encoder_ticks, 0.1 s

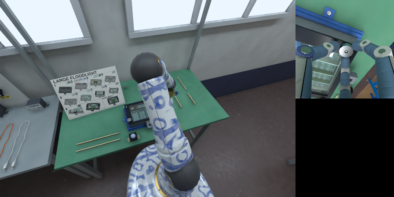R joints -15 42 -41 116 46 37 134, 454 -127 887, 1 -1 -100, -99 16 -2, 27, tips 0 -20 145, 19 12 147, -19 12 147. Torso joints 586. Base. Camera 13 129 1606, 61 -19 -77, -29 -96 0
1872,2530,1585,3373,2569,2470,3569,27,0,-20,145,19,12,147,-19,12,147,586,0,0,2048

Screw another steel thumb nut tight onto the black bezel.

1927,2503,1657,3371,2488,2441,3304,31,0,-22,145,20,13,146,-21,14,147,586,0,0,2048
